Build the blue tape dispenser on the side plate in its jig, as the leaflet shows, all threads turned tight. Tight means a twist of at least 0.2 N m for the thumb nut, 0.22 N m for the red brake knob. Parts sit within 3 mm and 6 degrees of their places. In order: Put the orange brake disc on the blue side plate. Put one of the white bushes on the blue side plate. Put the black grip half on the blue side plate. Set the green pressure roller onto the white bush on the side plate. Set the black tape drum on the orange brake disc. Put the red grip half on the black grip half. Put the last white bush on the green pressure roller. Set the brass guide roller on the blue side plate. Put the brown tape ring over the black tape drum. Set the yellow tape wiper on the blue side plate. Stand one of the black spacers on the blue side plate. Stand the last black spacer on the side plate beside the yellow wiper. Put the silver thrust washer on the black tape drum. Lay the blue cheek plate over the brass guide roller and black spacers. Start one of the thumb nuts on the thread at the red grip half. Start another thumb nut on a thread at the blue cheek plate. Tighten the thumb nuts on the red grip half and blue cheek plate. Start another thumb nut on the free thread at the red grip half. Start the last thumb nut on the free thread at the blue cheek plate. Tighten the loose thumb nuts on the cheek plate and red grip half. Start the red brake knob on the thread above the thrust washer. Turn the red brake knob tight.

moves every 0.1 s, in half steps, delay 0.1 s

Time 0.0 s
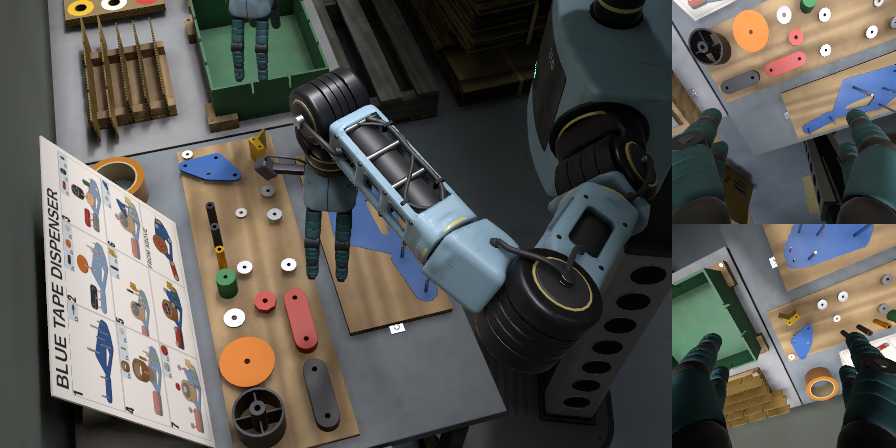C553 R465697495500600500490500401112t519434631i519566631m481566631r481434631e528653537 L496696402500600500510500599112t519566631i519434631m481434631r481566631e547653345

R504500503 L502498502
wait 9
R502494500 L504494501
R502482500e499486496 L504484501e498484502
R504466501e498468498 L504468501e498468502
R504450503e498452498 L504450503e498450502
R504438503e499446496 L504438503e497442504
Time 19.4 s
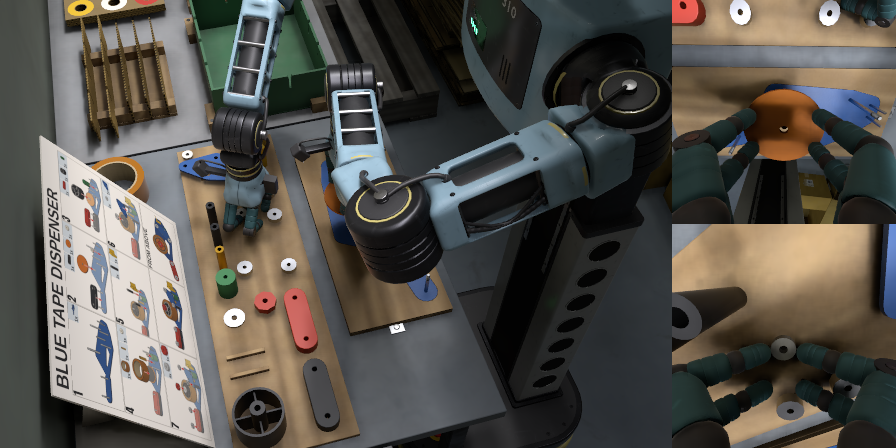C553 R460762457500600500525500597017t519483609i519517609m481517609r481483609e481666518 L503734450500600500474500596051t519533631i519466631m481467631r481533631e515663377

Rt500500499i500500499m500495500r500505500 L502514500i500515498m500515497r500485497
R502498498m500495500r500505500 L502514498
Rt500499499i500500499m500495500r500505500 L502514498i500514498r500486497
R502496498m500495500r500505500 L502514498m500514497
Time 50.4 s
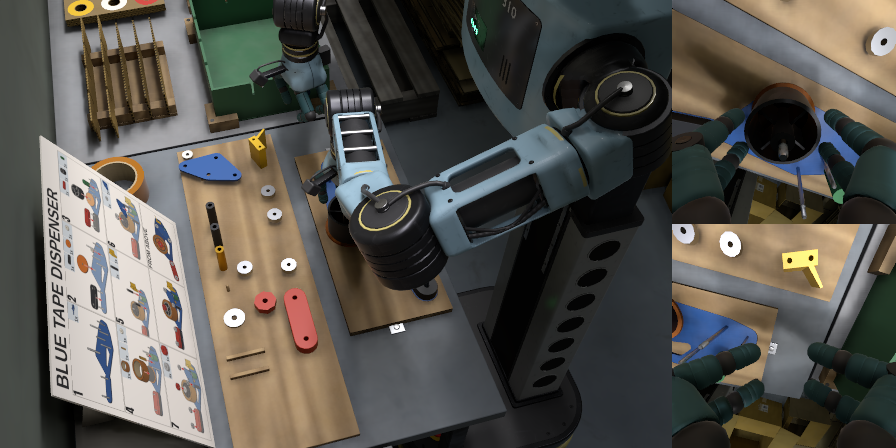C553 R482735497500600500450500586036t519474610i519526610m481525610r481475610e503654565 L502744450500600500435500576073t519545630i519456631m481456631r481544631e516669378

L465478401500430500500
L459492380500424500500
L454504371500424500500e548486419
L454512369498426500500
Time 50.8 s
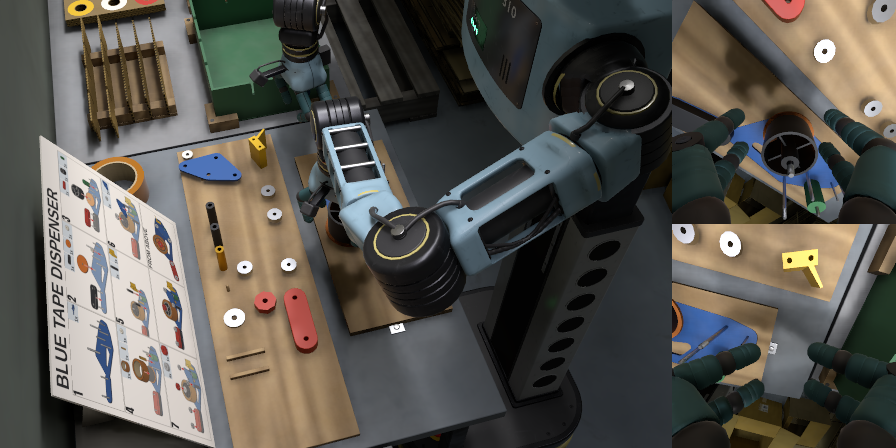C553 R482735497500600500450500586036t519474610i519526610m481525610r481475610e503654565 L497740436500600501412499548073t519545630i519456631m481456631r481544631e521666365

L454520373498428500500
L457528378498428500500
L464534397500436500500
L473540417500444500500
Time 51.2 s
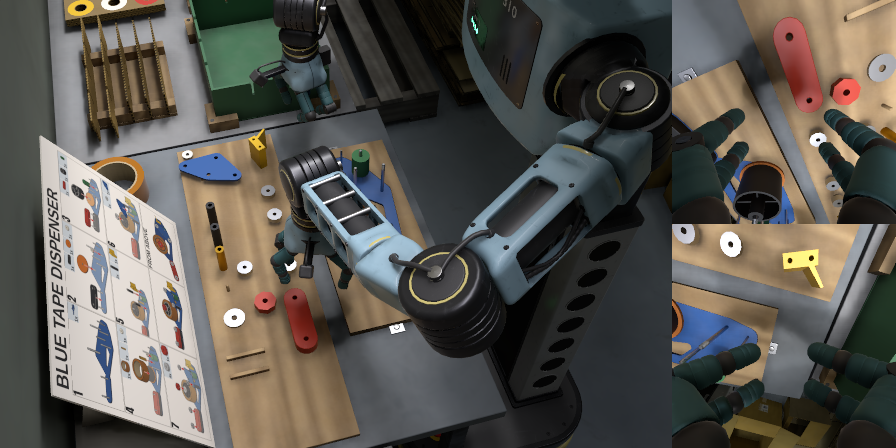C553 R482735497500600500450500586036t519474610i519526610m481525610r481475610e503653565 L488743414500600500400500505073t519545630i519456631m481456631r481544631e530665353

L482540447500458500500
L491534470498470500500
L498522488498484502500
L501510496
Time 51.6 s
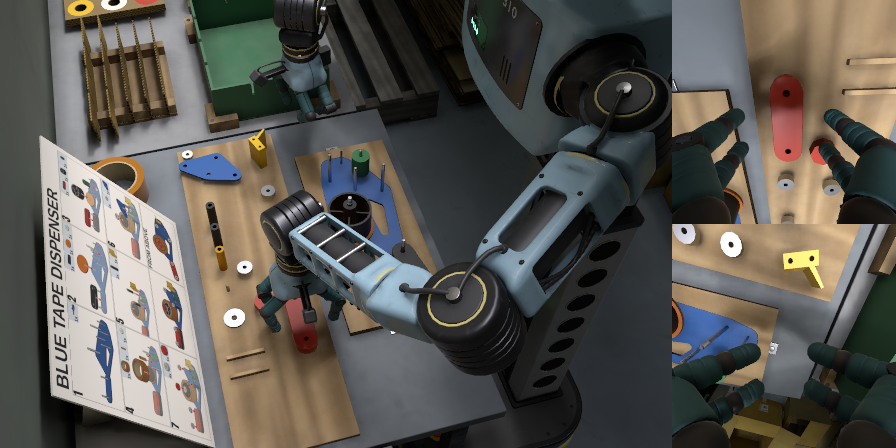C553 R482735497500600500450500586036t519474610i519526610m481525610r481475610e503653565 L484750402501600501403501476073t519545630i519456631m481456631r481544631e533667351

hold
hold
hold
hold
L502498502
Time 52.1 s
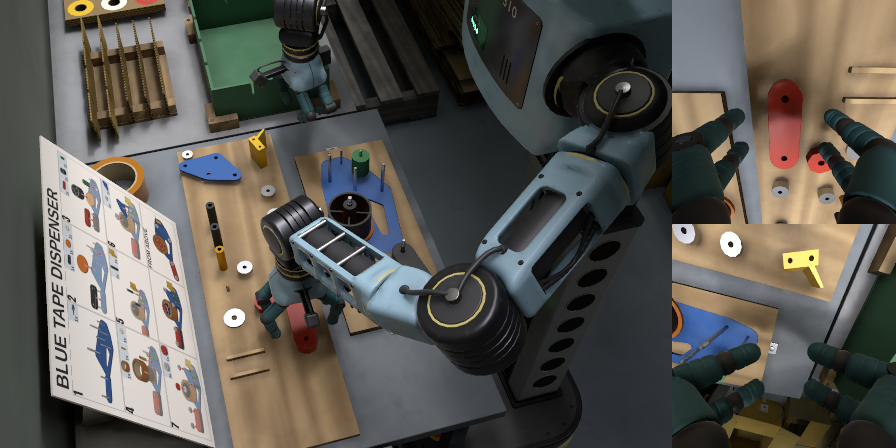C553 R482735497500600500450500586036t519474610i519526610m481525610r481475610e503653565 L484751402500600500404500474073t519545630i519456631m481456631r481544631e534668351

hold
hold
hold
L502500500t500493501i500506500m500506500r500494500
L502502500t500487501i500512500m500512500r500488500
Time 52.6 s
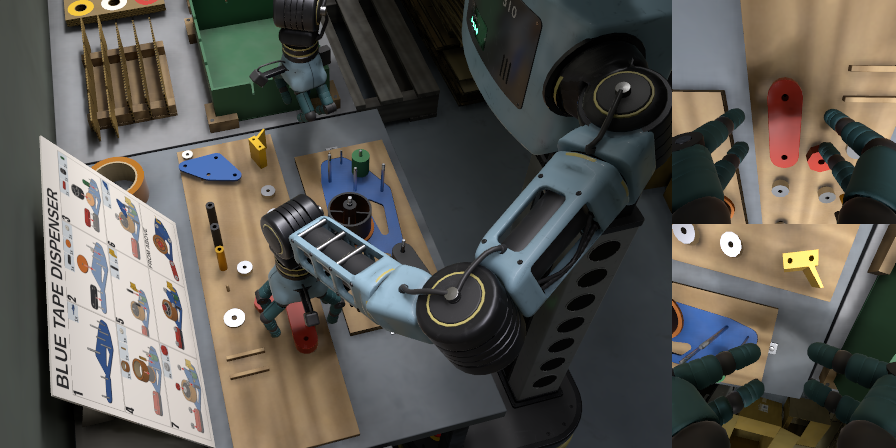C553 R482735497500600500450500586036t519474610i519526610m481525610r481475610e503653565 L484751402500600500404500474072t519544631i519456631m481456631r481544631e533668351

L502504500t500487500i500512500m500512500r500488500
Lt500498500i500504500m500504500r500496500
L500504500t500491499i500515498m500515498r500485498
Lt500496499i500505499m500505499r500495499
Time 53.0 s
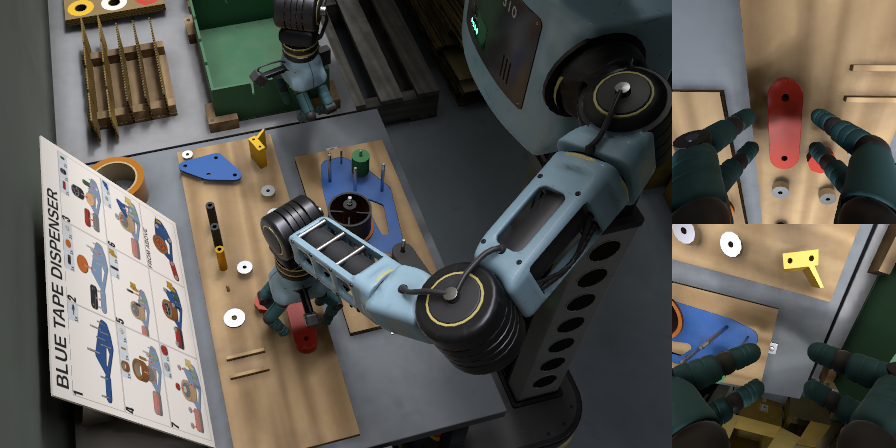C553 R482735497500600500450500586036t519474610i519526610m481525610r481475610e503653565 L484752402500600500404500474051t519533631i519466631m481466631r481534631e533668351

L500504500t500487497i500517496m500517496r500483496
L502504500t500502501i500497501m500497501r500503501
L502514498
L502524498
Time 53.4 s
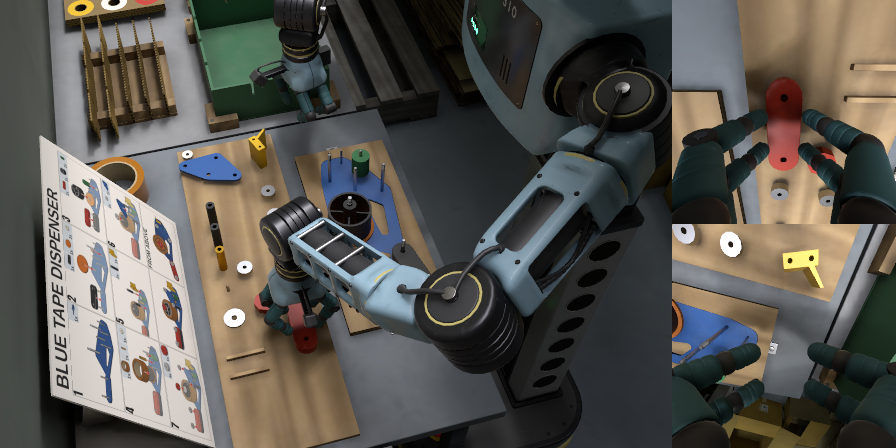C553 R482735497500600500450500586036t519474610i519526610m481525610r481475610e503653565 L483753402500600500404500474034t519526630i519476630m481476630r481524630e533668352

L502524498
L502518500
L502510500
hold
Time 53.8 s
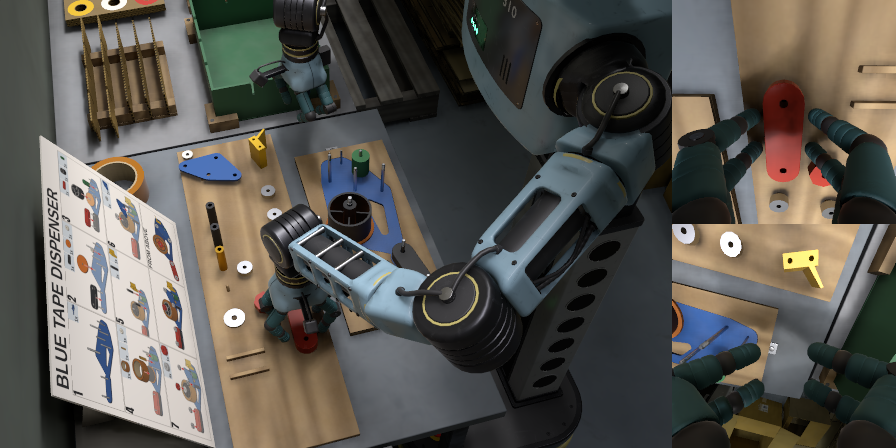C553 R482735497500600500450500586036t519474610i519526610m481525610r481475610e503653565 L483756402500600500404500474044t519530632i519470631m481470631r481530631e533670353

hold
hold
Lt500488500i500512500m500512500r500488500
Lt500495499i500507499m500506499r500494499
Lt500489497i500516496m500516496r500484496
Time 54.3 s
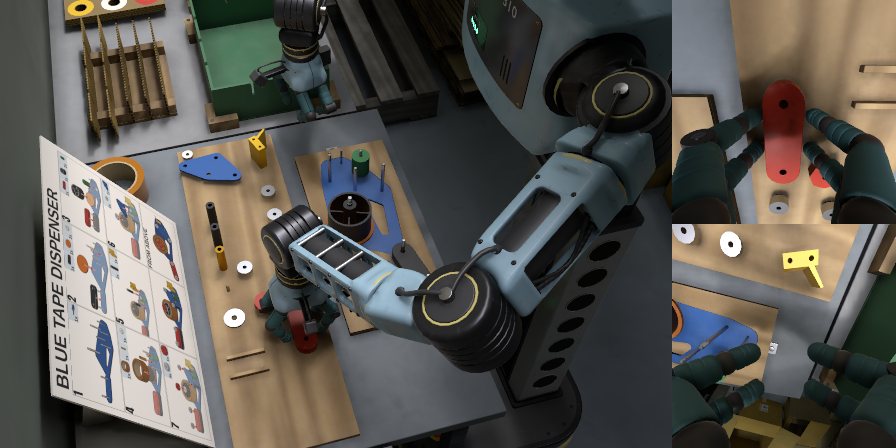C553 R482735497500600500450500586036t519474610i519526610m481525610r481475610e503653565 L483757402500600500404500474034t519525632i519475631m481475631r481525631e533670353

Lt500485495i500523492m500523492r500478492
Lt500484494i500524491m500524491r500476491
hold
hold
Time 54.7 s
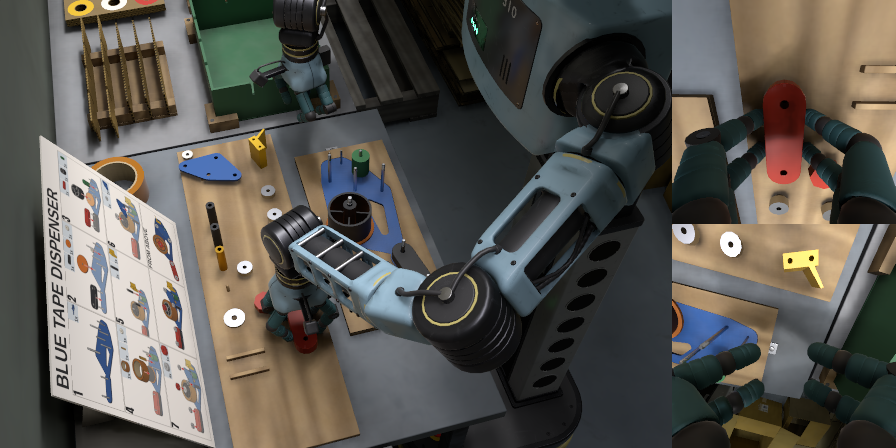C553 R482735497500600500450500586036t519474610i519526610m481525610r481475610e503653565 L483757402500600500404500474030t519523630i519477631m481477631r481523631e533670353

R486502500502480498500t500504499i500496498m500496499r500504499 L502488500
R466506499505460495500 L506478501
R436510498505442493500t500504499m500496499 L525464510500496500500
R411516498508434491500t500501499i500499499m500498499r500502499e451498452 L547456522500492500500
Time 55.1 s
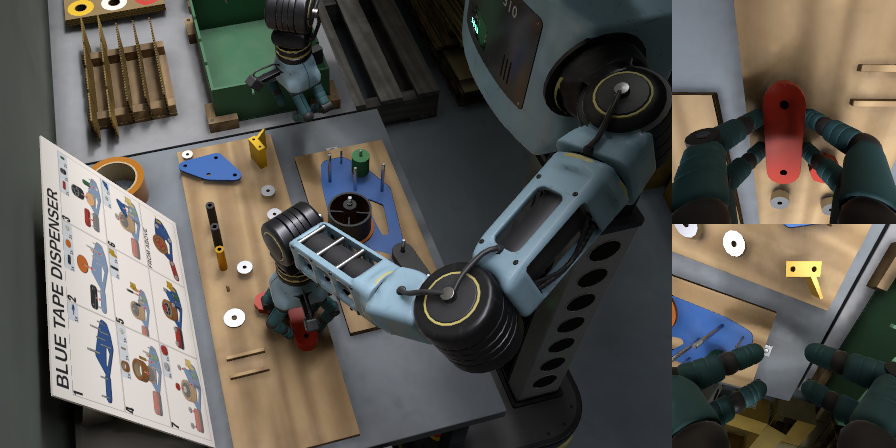C553 R479736497502600502438500578029t519478609i519523609m481522609r481478609e502653564 L484755403500600500404500474030t519523630i519477631m481477631r481523631e533670352

R389522498509426491500t500504498i500495497m500495497r500506497 L579450539500490500500e518482475
R375526498511422494500t500501499i500498499m500498499r500502499 L605446551500488498500e520484475
R366530499513418496500t500504498i500494497m500494497r500506497 L624448560500486498500e519492481
R365534498512418498500t500499501i500501501m500501501r500499501 L636450564500484498500e516502488
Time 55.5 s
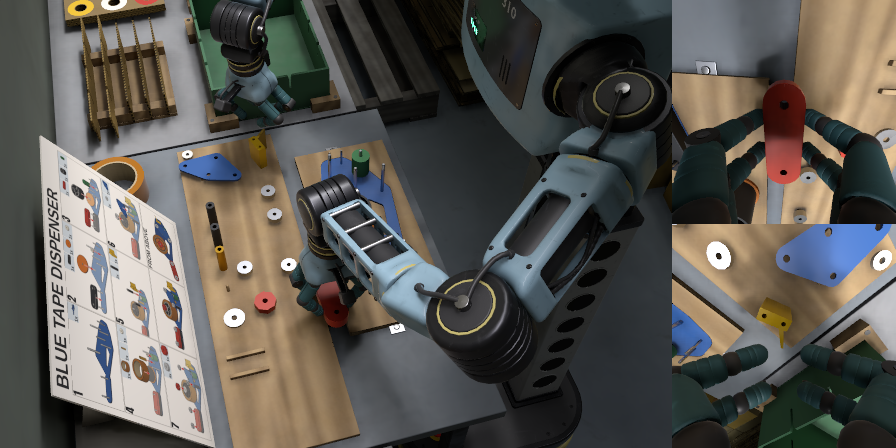C553 R459741497506599509410501544024t519480608i519520607m481519607r481481608e492654554 L497746409499600500405499467030t519523630i519477631m481477631r481523631e536667348

R368540499514418500500t500499502i500500502m500502502r500498502 L637456567500484498500e508512499
R374546500514420502500 L633464566500486498500e501522508
R391550499514426504500 L616478557500486498500e495528515
R413552500512434504500 L592494545500488498500e493528519
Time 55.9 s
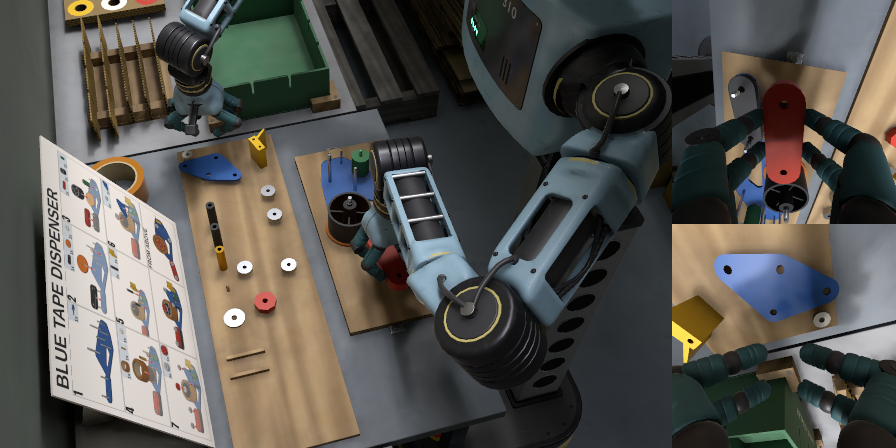C553 R436748497501598519400501497024t519480609i519520609m481520609r481480609e484657538 L520739420499600500409499459030t519523630i519477631m481477631r481523631e538668347

R443548499507448505500 L558512528
R469540501505462505500 L530526513500496498500
R488526500503478505500 L511522506
hold
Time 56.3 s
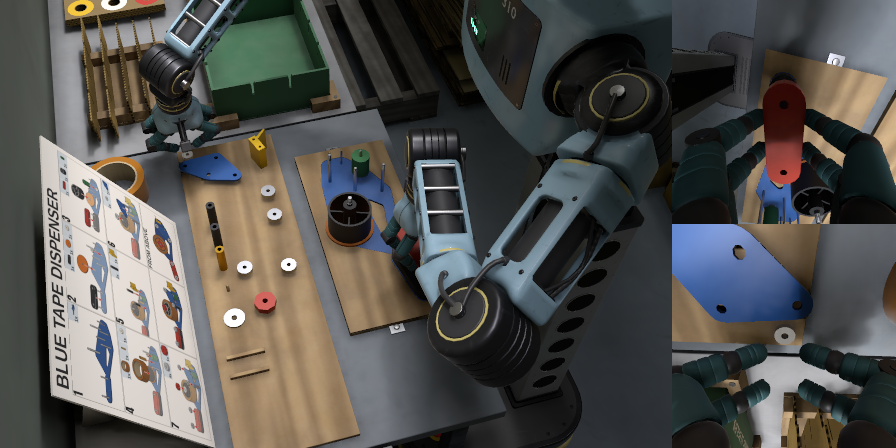C553 R425756497493597522405501467024t519480609i519520609m481520609r481480609e482663527 L530741425500600500411500455030t519523630i519477631m481477631r481523631e537673350

hold
Lt499486496
hold
hold
hold
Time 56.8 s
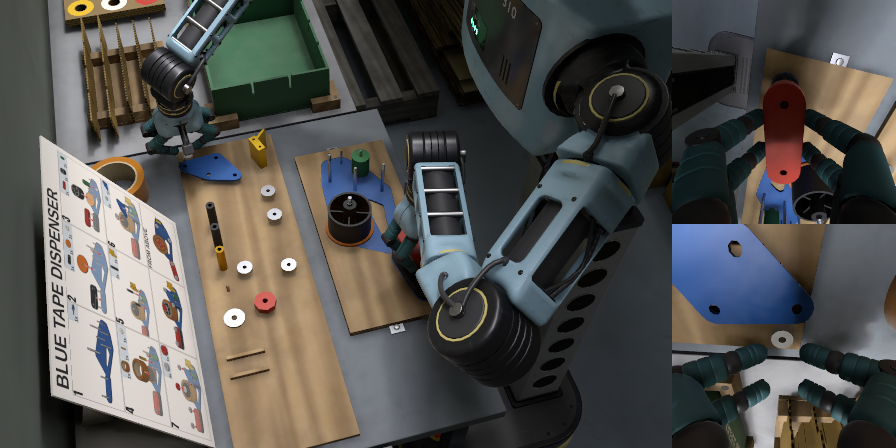C553 R425757497492597523406500465024t519480609i519520609m481520609r481480609e482664526 L530742425500600500411500455030t518523630i519477631m481477631r481523631e538674351

R502498502
hold
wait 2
R504502501 L502502498
R506508501 L500506498500498500500
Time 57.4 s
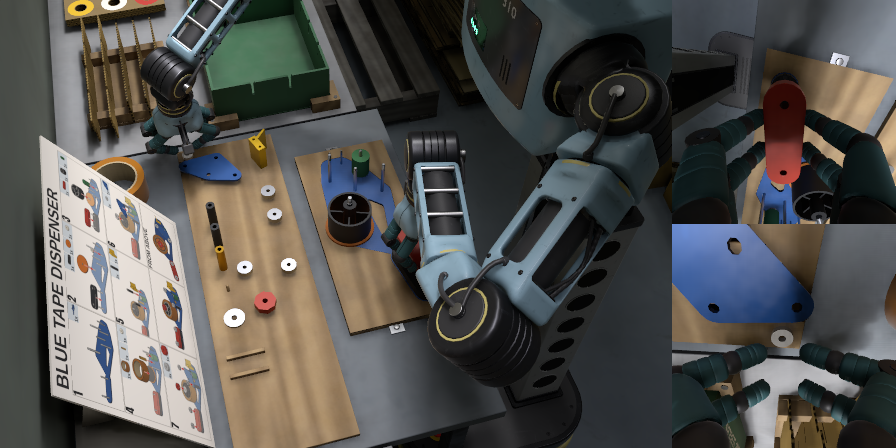C553 R425757498492597523406500465024t519480609i519520609m481520609r481480609e482664526 L530742425500600500411500455030t518523630i519477631m481477631r481523631e538674351

R506514501 L500508498
R504516501 L502510500
R504514501 L502512500
R502510498 L502512500
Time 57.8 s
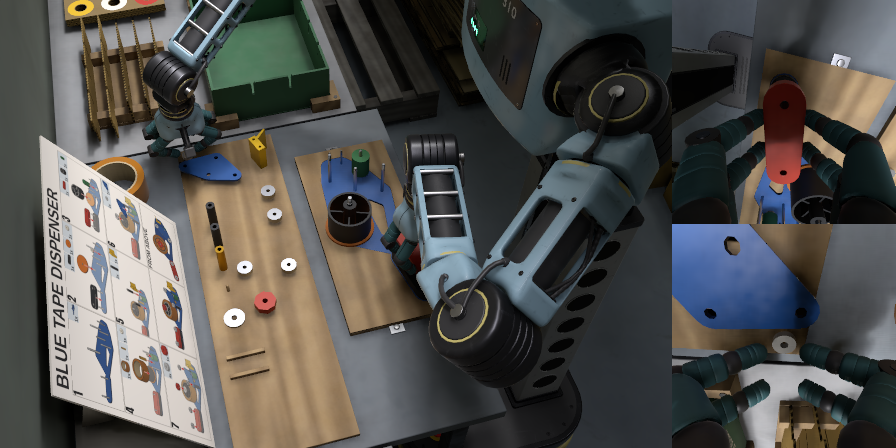C553 R425760498492597523406500465024t519480609i519520609m481520609r481480609e482665525 L529743425500600500411500454030t518523630i519477631m481477631r481523631e538674351

R502504500 L502514500
L504514501
L504514501
L502514500
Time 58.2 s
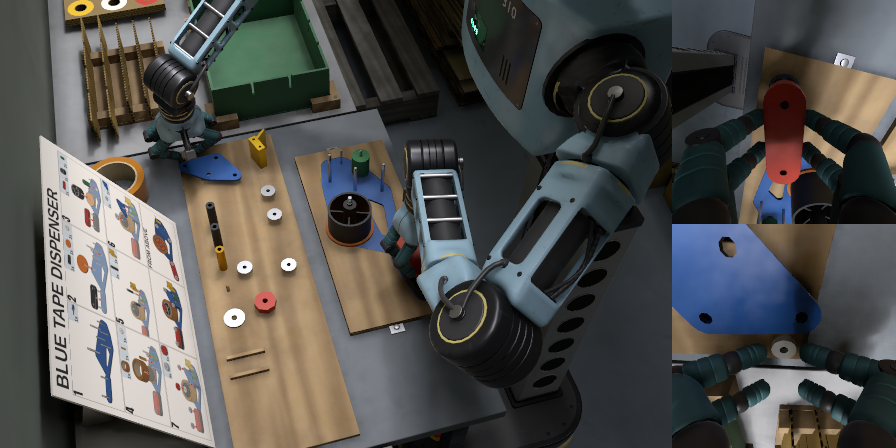C553 R425761498492597523406500465024t519480609i519520609m481520609r481480609e482666524 L530746425500600500411500454030t518523630i519477631m481477631r481523631e538675351

L502514500
L502514500
hold
hold
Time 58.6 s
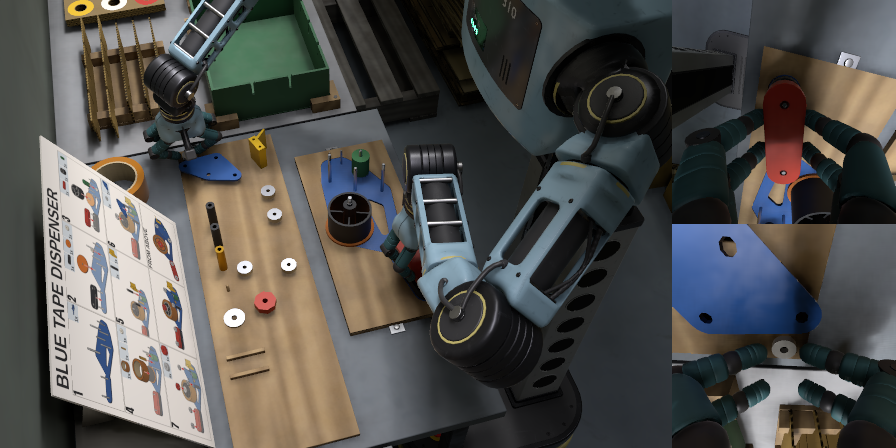C553 R425761498492597523406500465024t519480609i519520609m481520609r481480609e482666525 L529748425500600500411500454030t518523630i519477631m481477631r481523631e539676351

hold
hold
Rt500505500i500495500m500495500r500505500 L502506498t500488497i499520492m499520492r499480493
L502512498t500490498i499518494m499518494r499482494
Rt500505500i500495500m500495500r500505500 L502516498t500491498i499516494m499517494r499484495
